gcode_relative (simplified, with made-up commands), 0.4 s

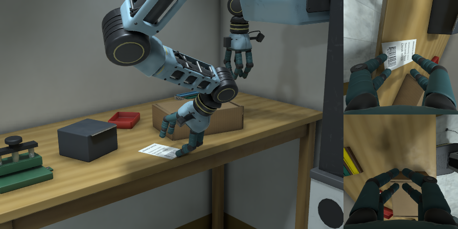R 532 -270 950, 3 -1 -100, -98 21 -3, 5, tips 19 -10 131, 19 11 131, -19 10 131, -19 -11 131. L 404 82 836, 61 21 -77, 72 25 64, 49, tips 18 30 131, 19 -35 131, -19 -29 131, -19 29 131. Base. Camera -599 816 1274, 78 -56 -28, -59 -81 -2

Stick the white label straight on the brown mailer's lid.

T1 G91 G1 X1.4 Y0.4 Z-0.6 A0.0 B0.0 C0.0 S4.6
T2 G91 G1 X0.6 Y0.3 Z0.4 A0.0 B0.0 C0.0 S33.2
T2 M100 (index) 0.0 -17.1 5.5
M100 (base) 0.4 0.1 0.0
